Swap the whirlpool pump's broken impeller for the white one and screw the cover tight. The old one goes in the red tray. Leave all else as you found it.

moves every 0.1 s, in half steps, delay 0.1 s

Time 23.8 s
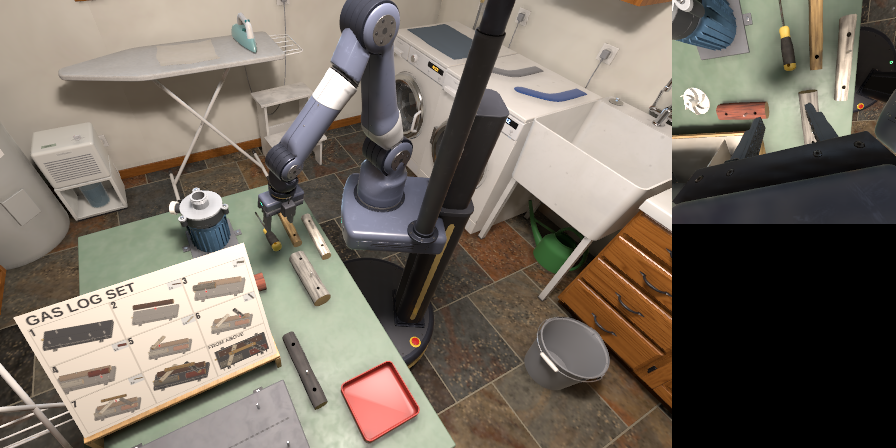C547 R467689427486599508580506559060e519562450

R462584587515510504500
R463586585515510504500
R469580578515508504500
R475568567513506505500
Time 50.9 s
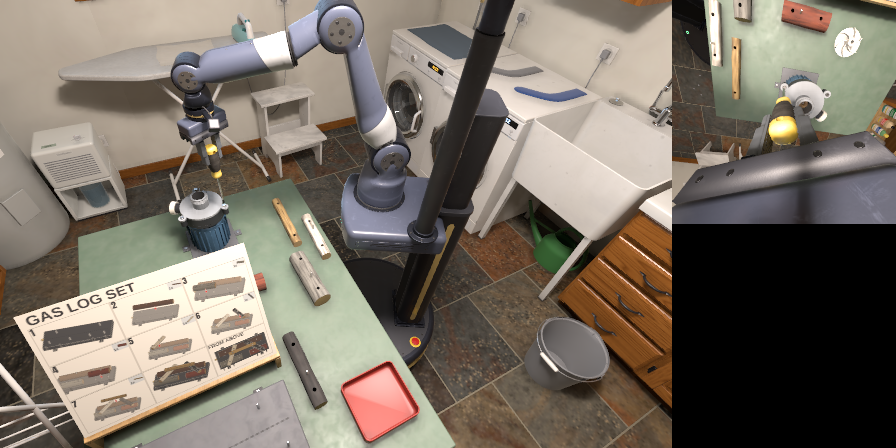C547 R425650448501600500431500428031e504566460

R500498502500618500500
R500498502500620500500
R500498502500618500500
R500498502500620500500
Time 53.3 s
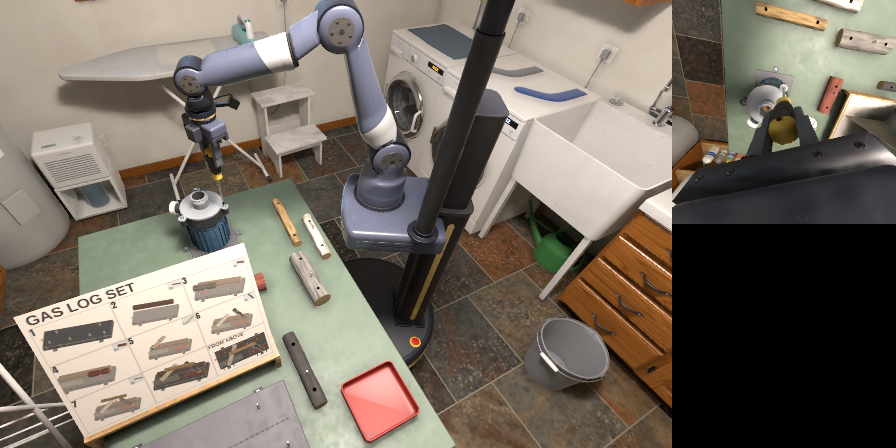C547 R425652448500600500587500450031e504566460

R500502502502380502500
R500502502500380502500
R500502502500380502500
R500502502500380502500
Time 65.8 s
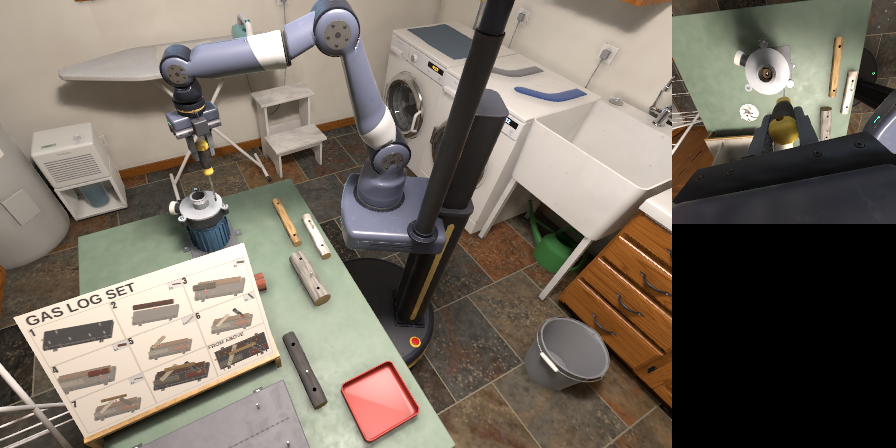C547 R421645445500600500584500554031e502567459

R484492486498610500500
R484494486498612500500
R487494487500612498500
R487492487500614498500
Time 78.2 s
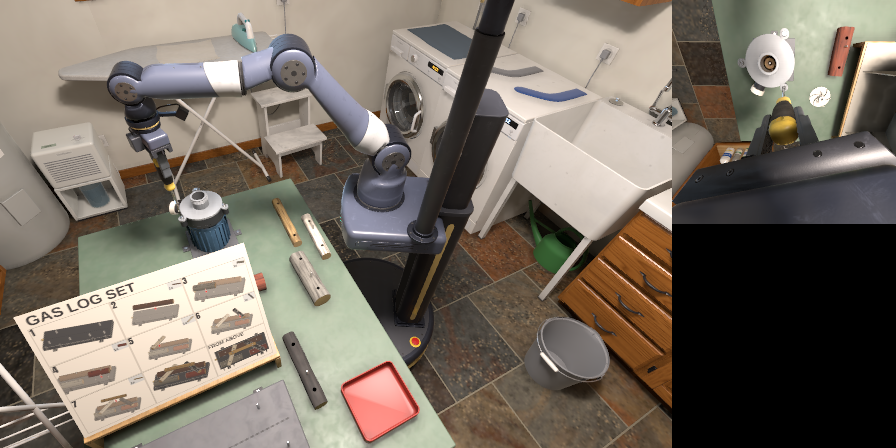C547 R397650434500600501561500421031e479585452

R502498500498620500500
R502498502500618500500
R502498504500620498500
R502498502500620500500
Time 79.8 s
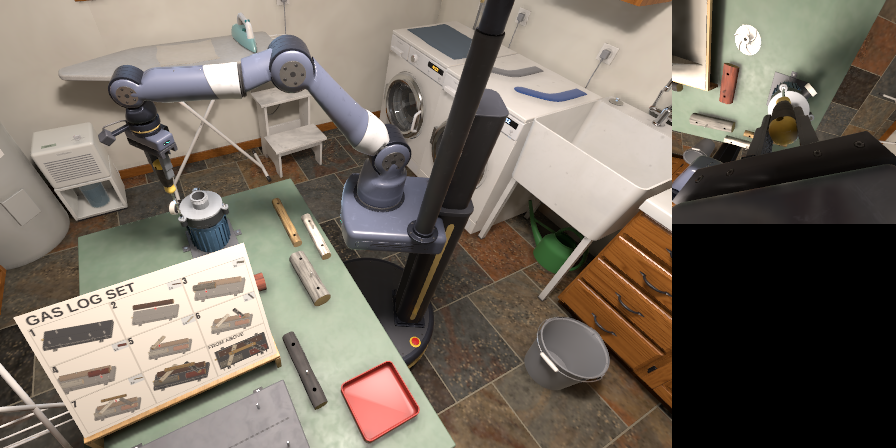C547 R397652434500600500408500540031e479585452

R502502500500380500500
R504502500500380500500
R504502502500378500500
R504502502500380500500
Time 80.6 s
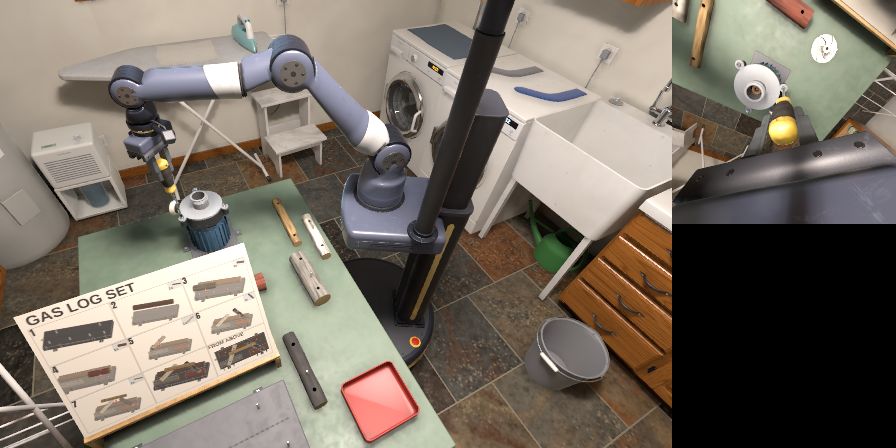C547 R397652434500600500479500402031e479585452

R504502504500380500500
R502502504500382500500
R502502504500380500500
R502502502500380502500
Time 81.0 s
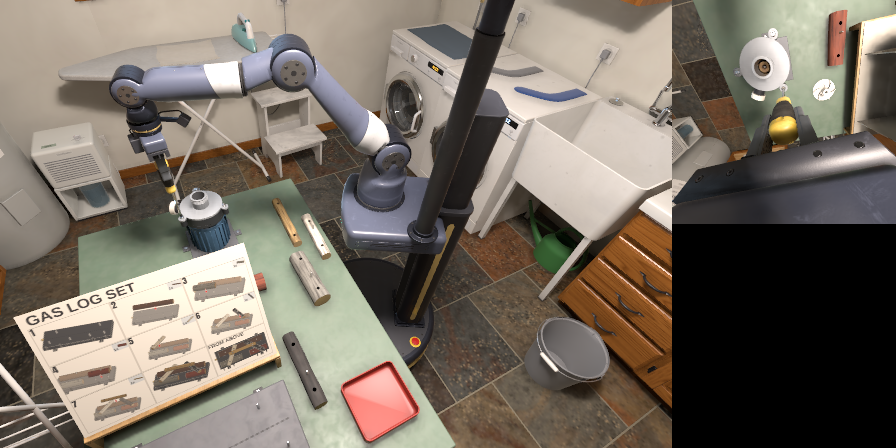C547 R397652434500600500563500422031e479585452

R502502502500382502500
R502502502500380502500
R502502502500380502500
R502502504500380502500
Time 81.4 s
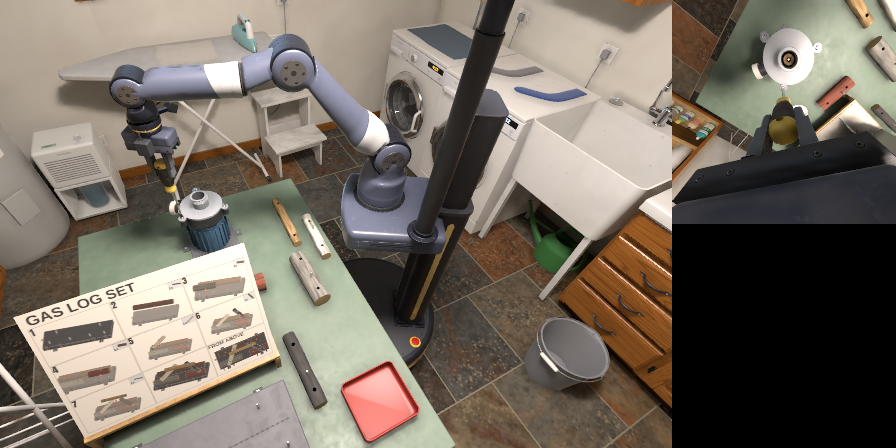C547 R397652434500600500600500500031e479585452

R500502502500380502500
R500502502500382500500
R500502502500388502500
R502502502500428502500
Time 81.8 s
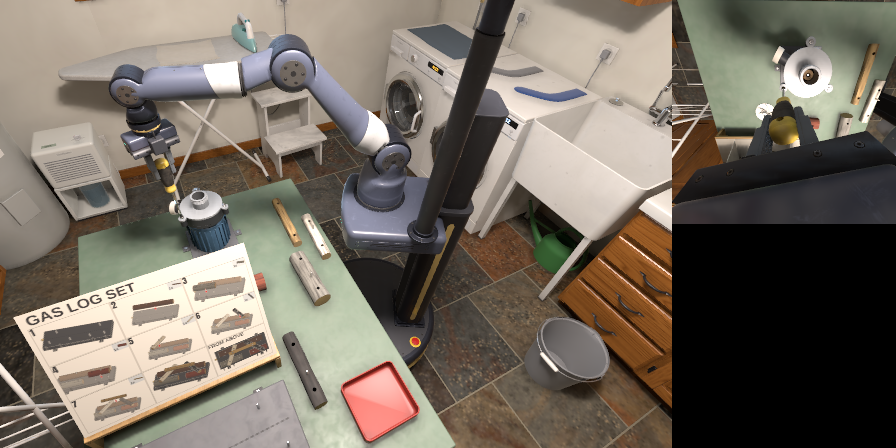C547 R397652434500600500564500577031e479585452

hold
hold
R502502502500498500500
hold
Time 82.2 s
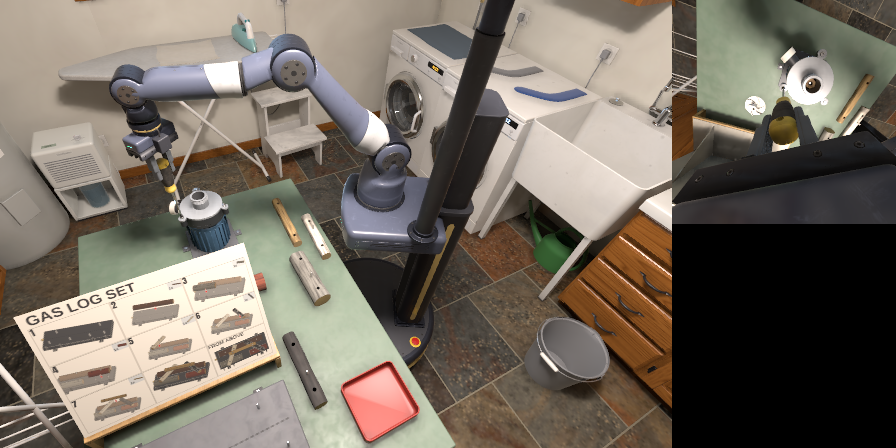C547 R397652434500600500547500588031e479585452

hold
R502492502500496500500
R502482502500502500500
R502482502500544500500
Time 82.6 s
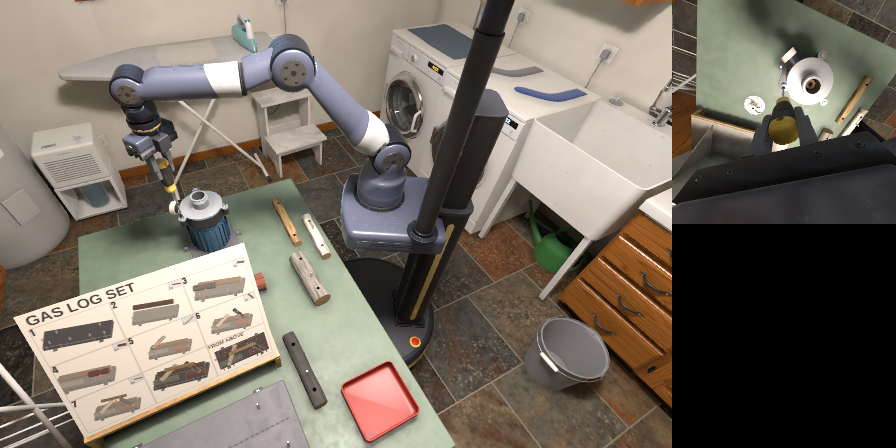C547 R397651434500600500545500589031e479585452

R502492502500592500500
R502498502500614500500
R504498500500620500500
R504496500500618500500
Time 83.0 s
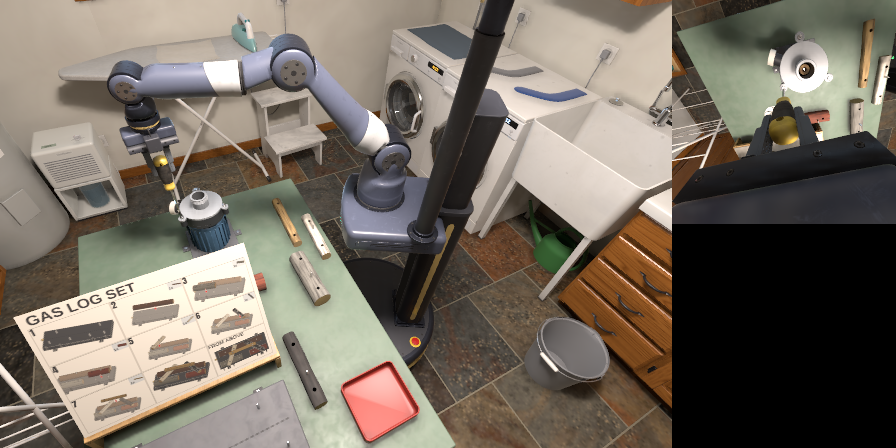C547 R397650434500600500591500541031e479585452

R502498502500618500500
R502498502500620500500
R502498502500620500500
R502496500500618500500
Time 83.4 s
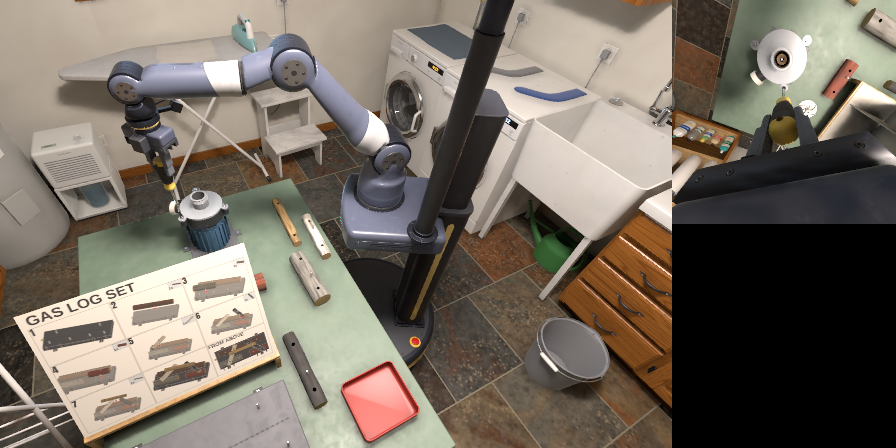C547 R397650434500600501589500455031e480585452

R502498500498620500500
R502498502498618500500
R502498502500620500500
R502498502500620498500
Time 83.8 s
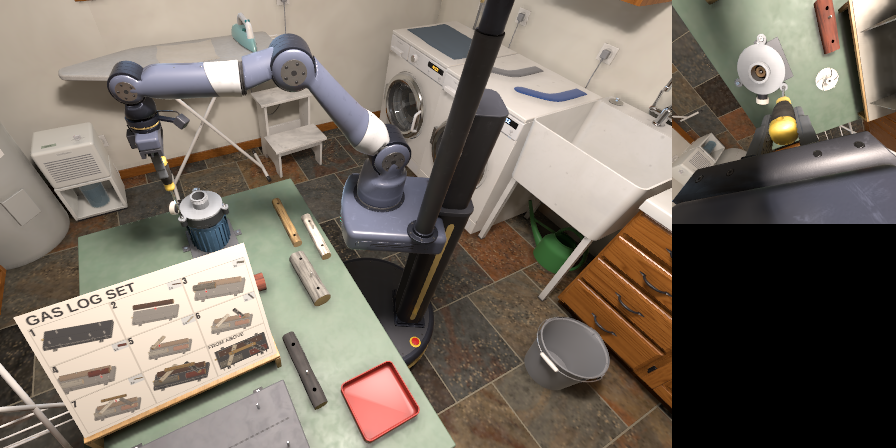C547 R397650434500600500521500402031e480585452

R502498502500618500500
R502496504500620500500
R502496502500620500500
R502498502498620500500
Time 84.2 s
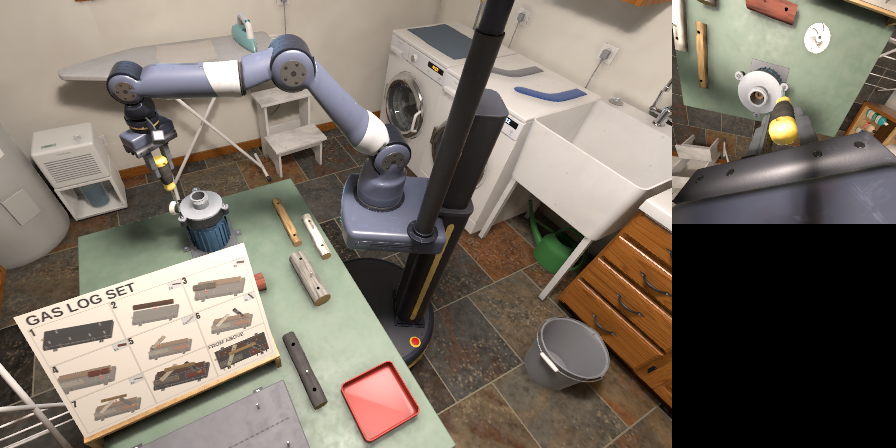C547 R397649434500600500437500423031e479585452

R502498502500618500500
R502498502500620500500
R502498502500620500500
R502498504500618500500
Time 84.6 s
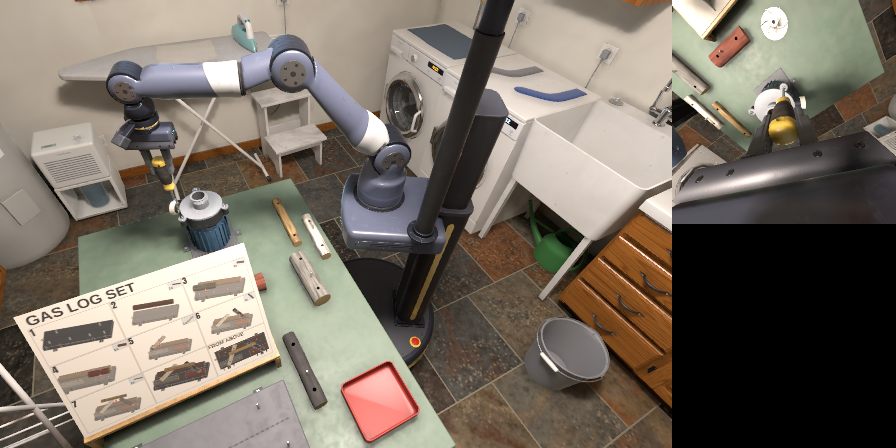C547 R397650434500600500400500501031e479585452

R502498504500610500500
R502508502500568500500
R504516502500518500500
R502512502500456500500
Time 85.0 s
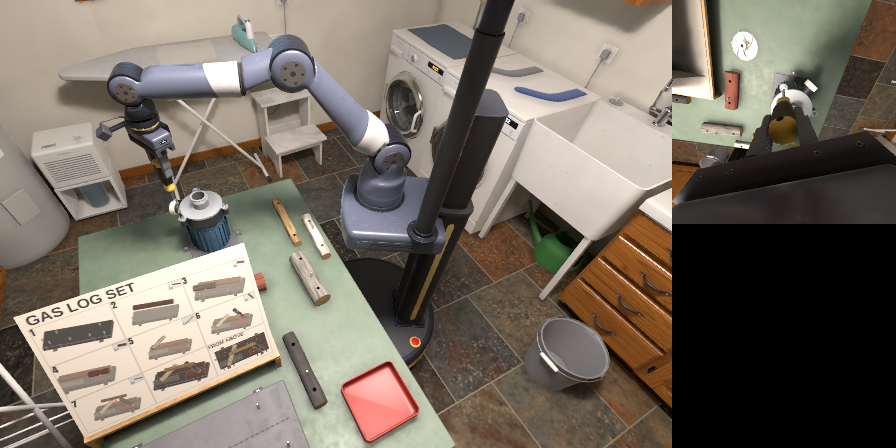C547 R397651434500600500420500560031e479585452

R502502500500408500500
R502502500500386500500
R504502502498380500500
R504502502498378500500
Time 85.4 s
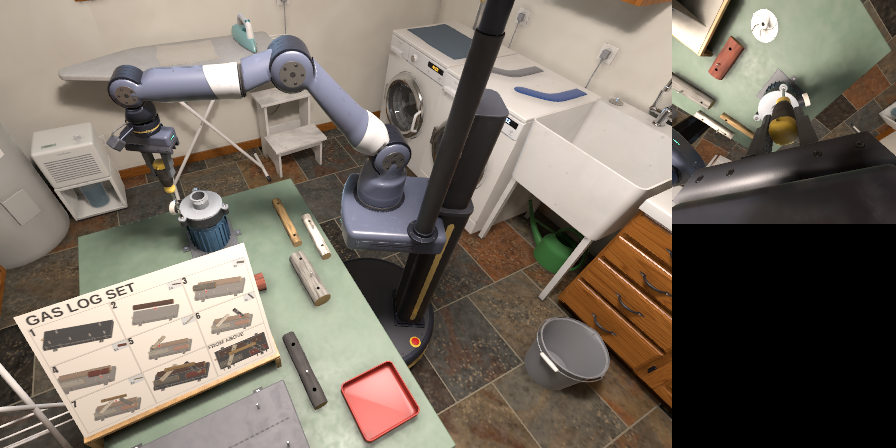C547 R397652434500600500400500497031e479585452

R504502500500382500500
R504502500500380500500
R504502502500382500500
R504502502500380500500
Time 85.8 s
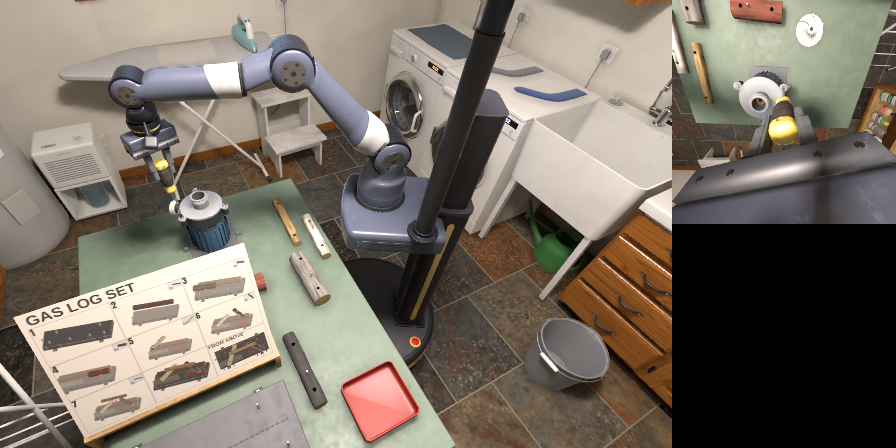C547 R397652434500600500439500421031e479585452

R502502502500380500500
R502502502500378500500
R502502502500378500500
R504502502500382500500
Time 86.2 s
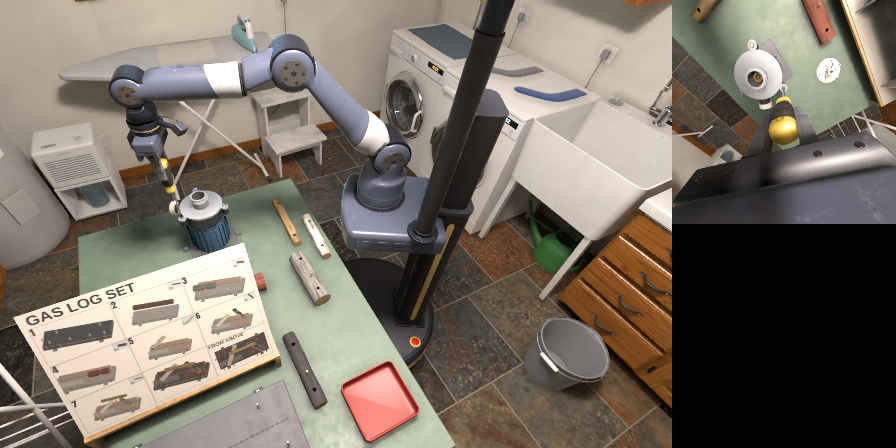C547 R397652434500600500523500403031e479585452

R504502504500380500500
R502502504500382500500
R502502504500378500500
R502502504500378502500
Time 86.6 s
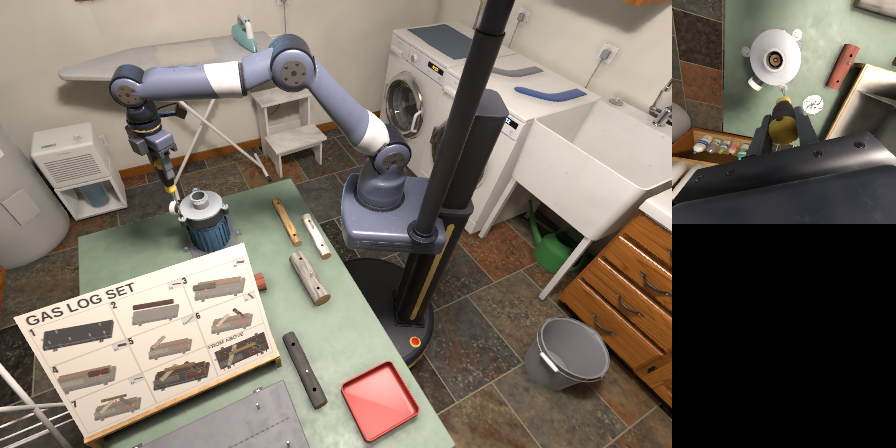C547 R397652434500600500590500457031e479585452

R502502504500382502500
R502502502500380502500
R500502502500380502500
R500502502500380502500
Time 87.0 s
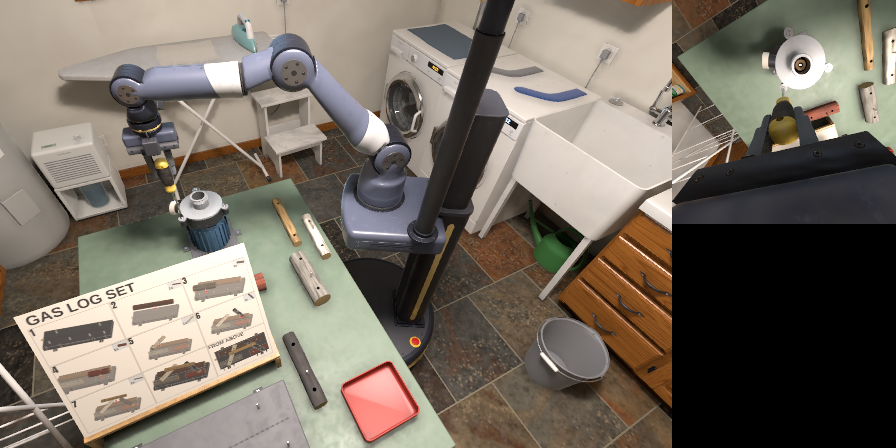C547 R397652434500600500590500543031e479585452

R500502502500390502500
R502502502500432502500
R502502502500474502500
hold
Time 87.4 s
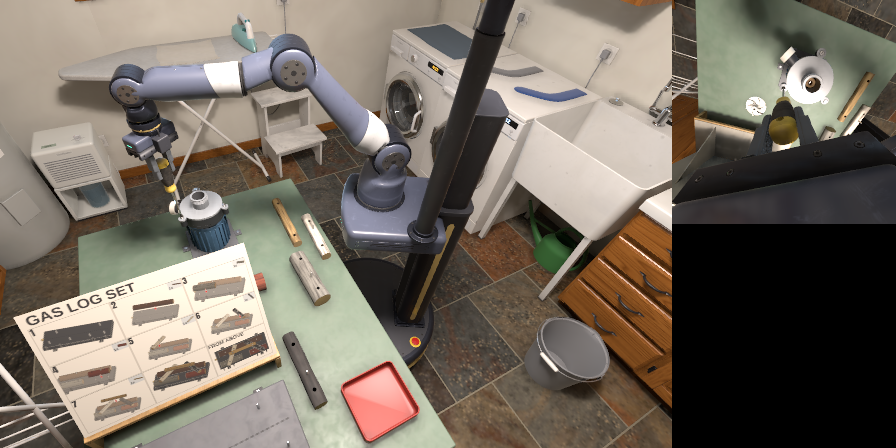C547 R397652434500600500547500588031e479585452

hold
R500492502500496500500
R500484502500500500500
R502484502500544500500
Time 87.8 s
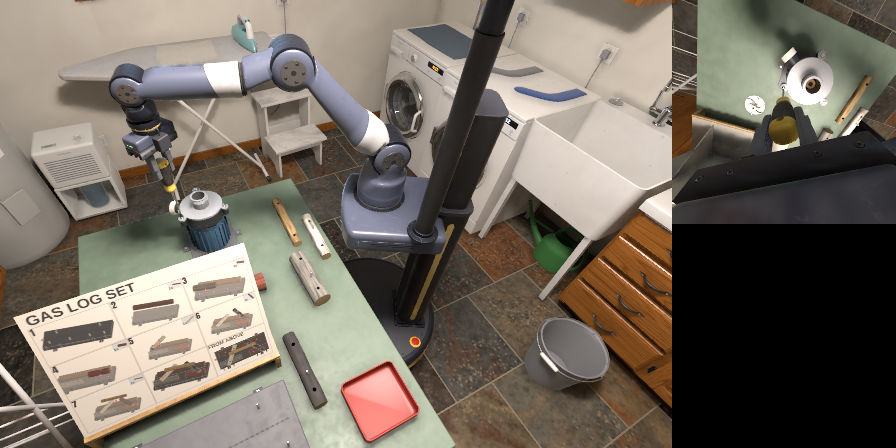C547 R397651434500600500545500589031e479585452

R504490502500592500500
R504496500500616500500
R504498500500620500500
R502498502500620500500
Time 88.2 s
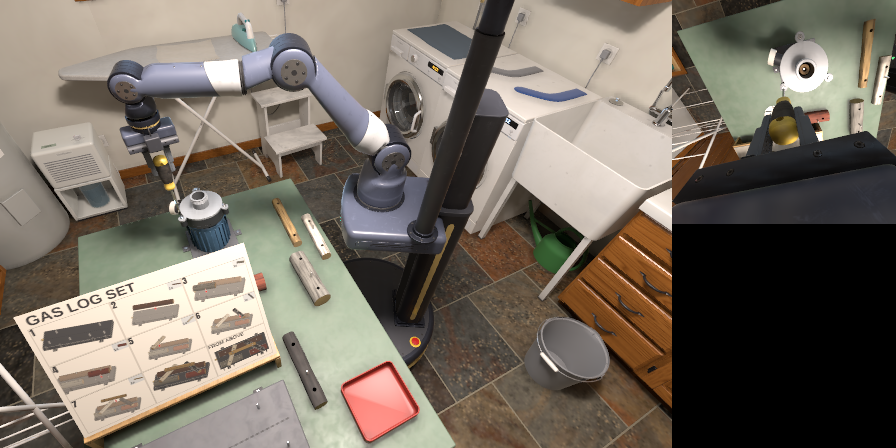C547 R397650434500600500591500541031e480585452

R502498502500618500500
R502498502500620498500
R502498500500618498500
R502498500500618500500
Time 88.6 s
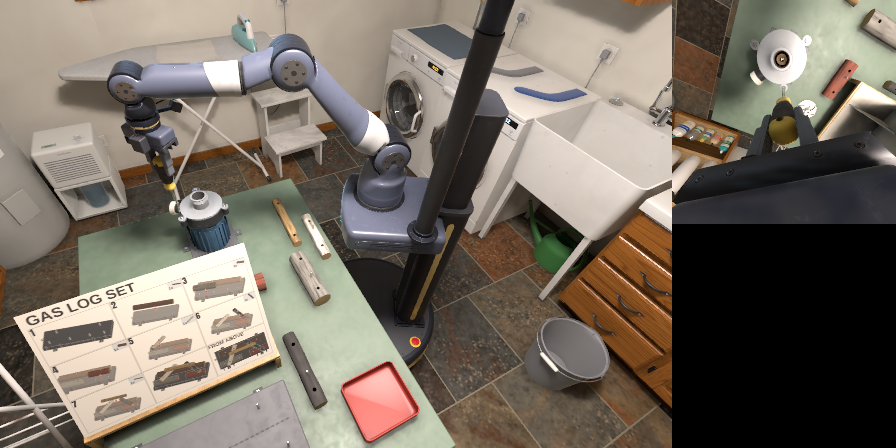C547 R397650434500600500589500455031e479585452

R504498502500620500500
R504496502500618500500
R502496502500618500500
R500498502500620500500
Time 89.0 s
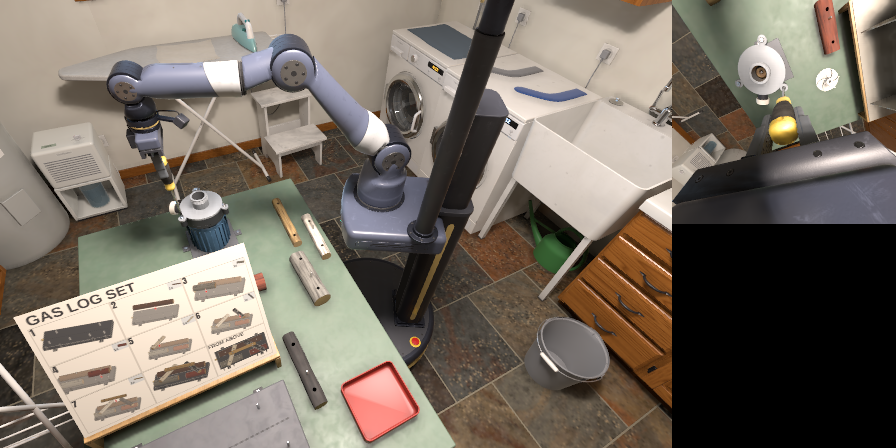C547 R397649434500600500521500402031e479585452

R500498502500618500500
R502498502500620500500
R502498502500620500500
R502498502498620500500
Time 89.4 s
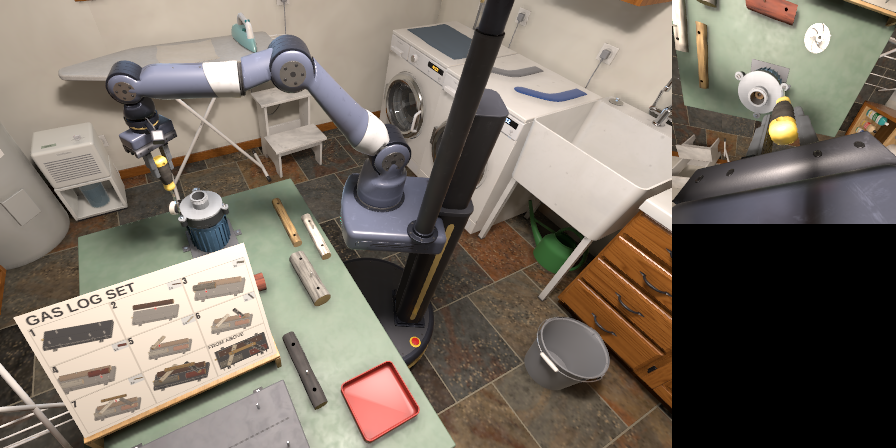C547 R397650434500600500436501423031e479585452

R502498502498618500500
R502496504500620500500
R502496504502618500500
R502498502500618500500
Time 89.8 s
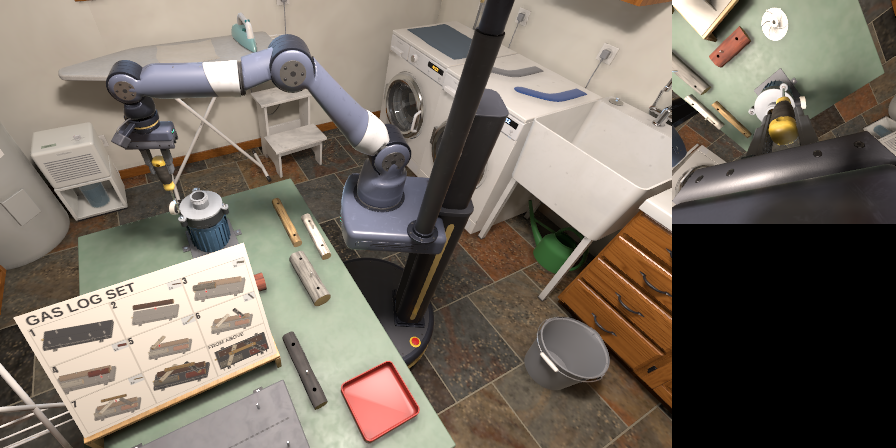C547 R397649434500600500400500501031e479585452

R502500502500612500500
R504508502500570500500
R504514502500518500500
R502510502500456500500
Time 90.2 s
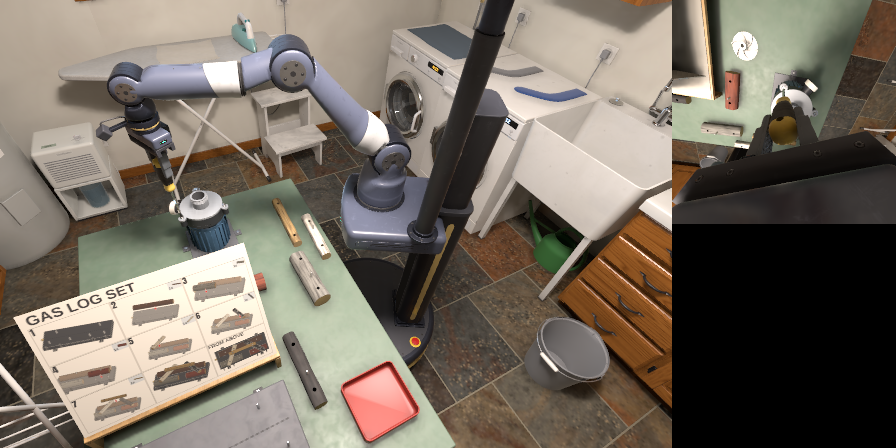C547 R397651434500600500420500560031e479585452

R502504500500406500500
R502502500500386500500
R502502502498382500500
R502502502498380500500
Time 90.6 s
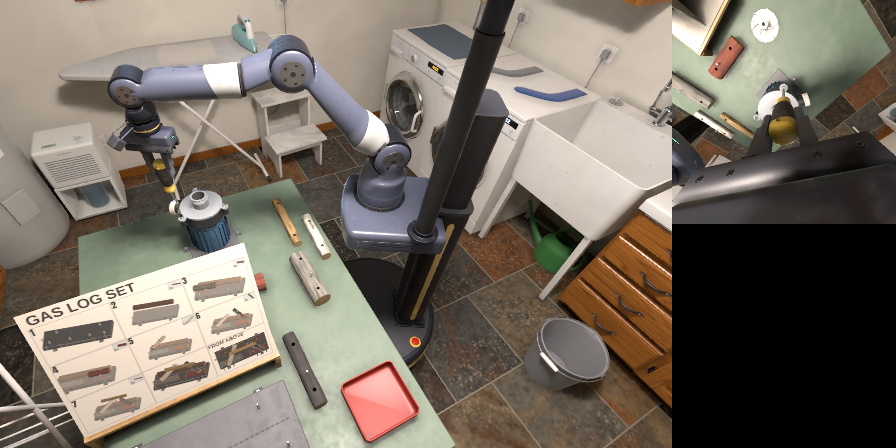C547 R397652434500600501400500497031e479585452

R504502502500380500500
R504502500500382500500
R504502502500382500500
R504502502500380500500
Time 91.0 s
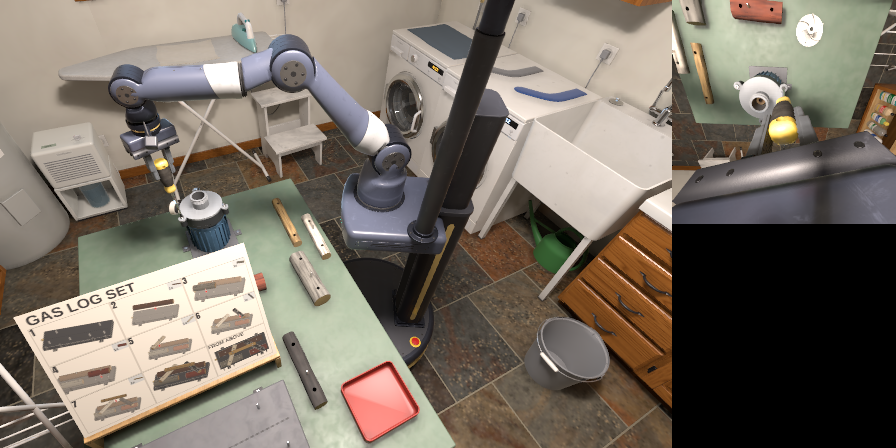C547 R397652434500600500439500421031e479585452

R504502502500378500500
R502502502500380500500
R502502502500382500500
R504502502500380500500
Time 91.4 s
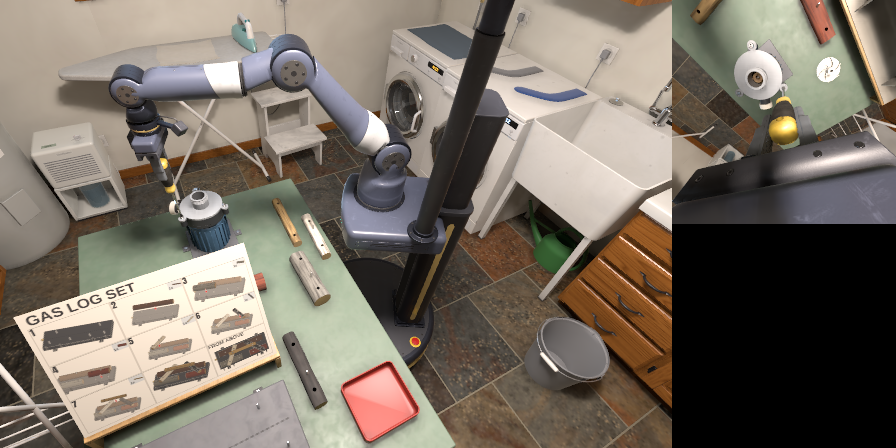C547 R397651434500600500523500403031e479585452

R504502504500380500500
R502502504500378500500
R502502504500382500500
R502502504500378502500
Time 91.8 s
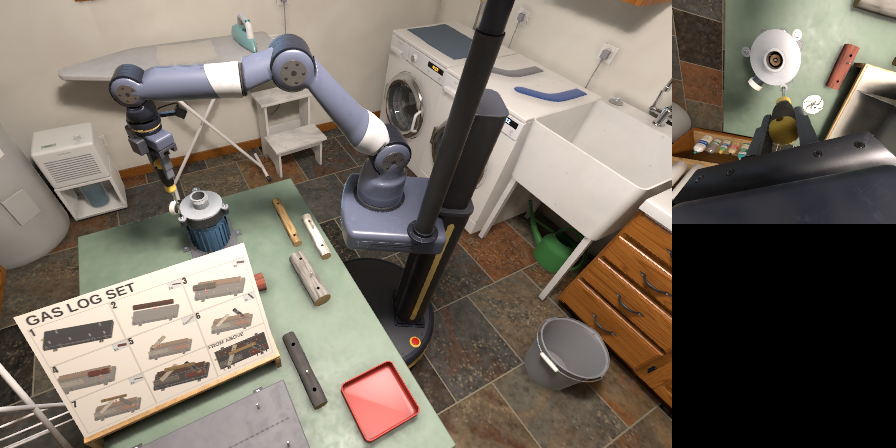C547 R397651434500600500590500457031e479585452

R502502504500380502500
R502502502500382502500
R500502502500382502500
R500502502500382502500
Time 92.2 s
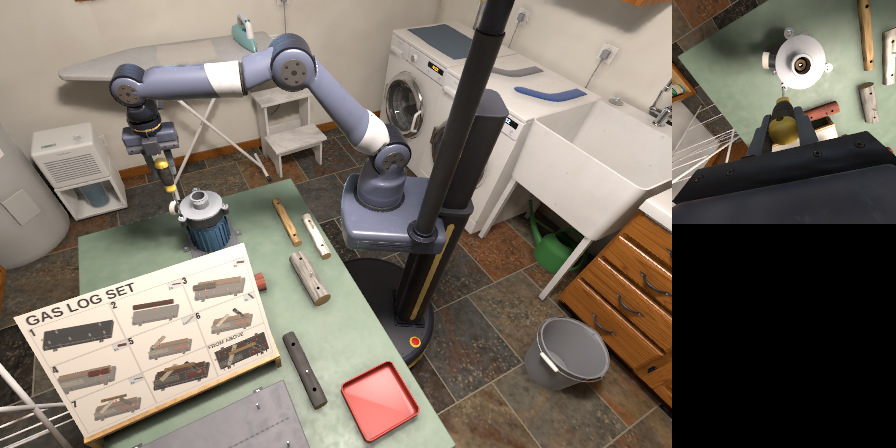C547 R397651434500600500590500543031e479585452

R500502502500390502500
R502502502500430502500
R502502502500472500500
hold
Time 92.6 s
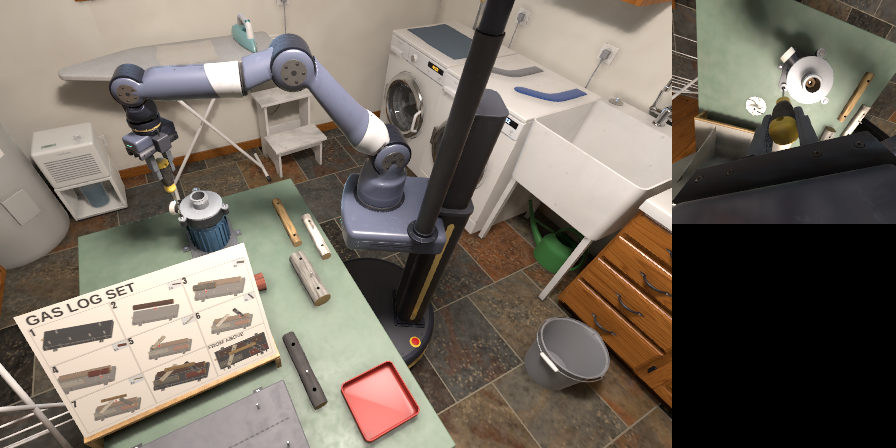C547 R397651434500600500547500588031e479585452

hold
R502492502500496500500
R502484502500500500500
R502484502500544500500
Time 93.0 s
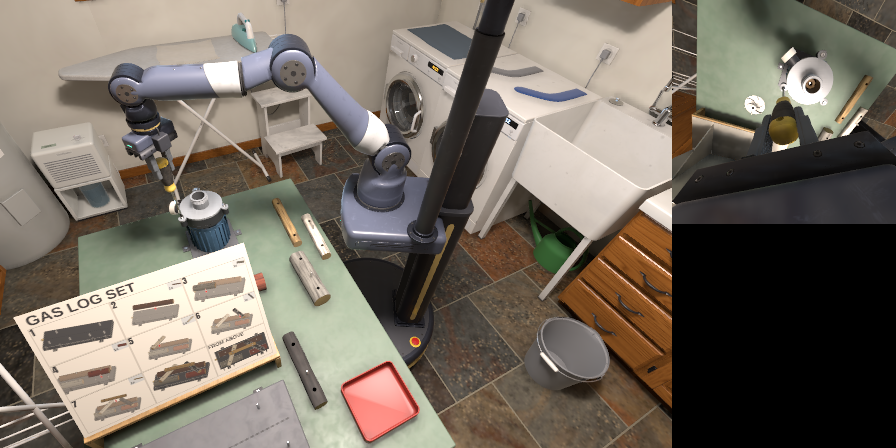C547 R397651434500600500545500589031e479585452

R502490502500592500500
R504496502500616500500
R504498500500620500500
R504498500500620500500
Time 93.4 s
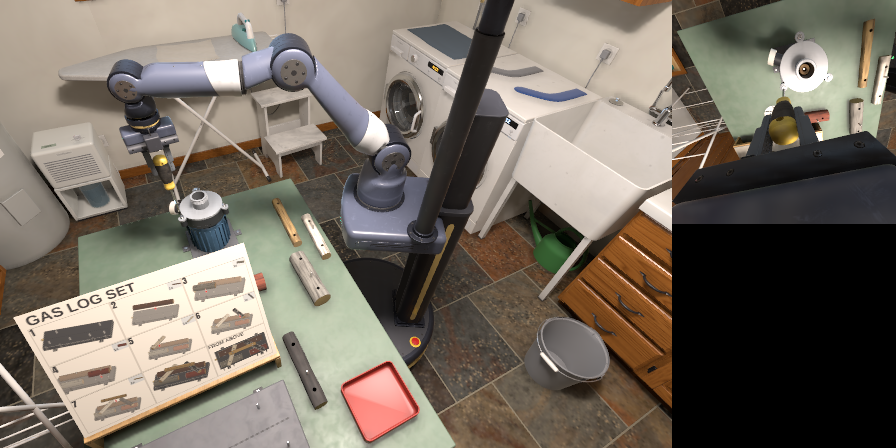C547 R397649434500600500591500542031e480585452

R502498502500620500500
R502498502500620500500
R502498502500618498500
R502498500500620498500
